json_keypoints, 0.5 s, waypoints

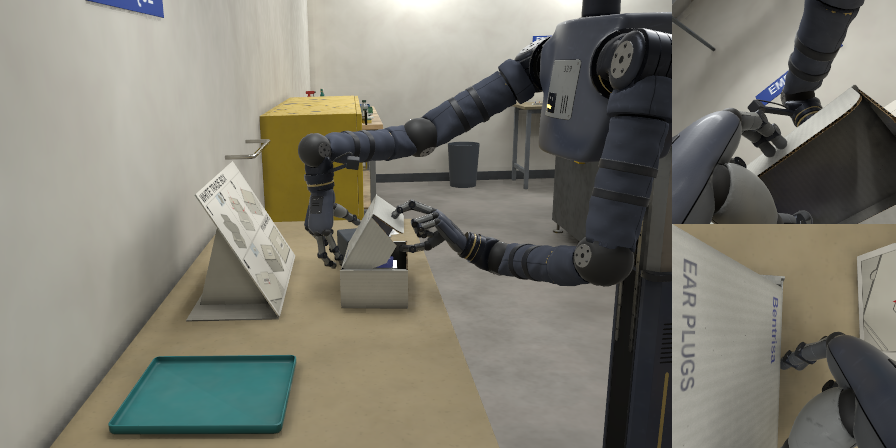R 555 -112 109, -52 -40 -75, 48 59 -65, 96, tips 15 -13 123, 24 96 127, 6 107 126, -10 41 66, -21 39 60. L 436 -66 137, 97 -11 -22, -22 2 -97, 62, tips 15 -13 124, 22 -90 122, 5 -91 123, -10 -40 64, -21 -39 58. Base. Camera 679 1260 508, -7 -97 -25, -100 8 -3
{"right": {"points": [617.6, -64.6, 199.6, 527.0, -146.8, 146.7, 582.6, -77.9, 71.7], "thumb": [15.1, -12.6, 122.7], "index": [24.0, 95.8, 127.0], "middle": [5.8, 106.6, 125.6], "ring": [-9.8, 40.7, 65.9], "little": [-21.4, 38.9, 59.6]}, "left": {"points": [320.3, -52.6, 163.7, 427.3, -65.2, 96.7, 445.7, -67.2, 176.9], "thumb": [15.1, -13.4, 124.2], "index": [21.8, -90.2, 121.6], "middle": [4.9, -91.1, 122.7], "ring": [-9.8, -40.4, 64.3], "little": [-21.4, -39.1, 57.9]}, "base": [0.0, 0.0, 0.000]}

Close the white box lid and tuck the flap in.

{"right": {"points": [622.1, -60.1, 198.2, 513.0, -122.3, 153.6, 582.2, -77.2, 72.2], "thumb": [15.0, -12.5, 122.7], "index": [24.1, 95.9, 126.9], "middle": [5.8, 106.7, 125.6], "ring": [-9.8, 40.7, 65.8], "little": [-21.3, 38.9, 59.8]}, "left": {"points": [326.1, -52.5, 178.2, 409.1, -62.3, 85.0, 446.1, -66.6, 145.6], "thumb": [15.2, -13.7, 124.3], "index": [22.6, -80.5, 125.1], "middle": [4.5, -79.5, 125.1], "ring": [-9.9, -40.4, 65.0], "little": [-21.5, -39.3, 59.3]}, "base": [-0.1, 0.0, 0.000]}
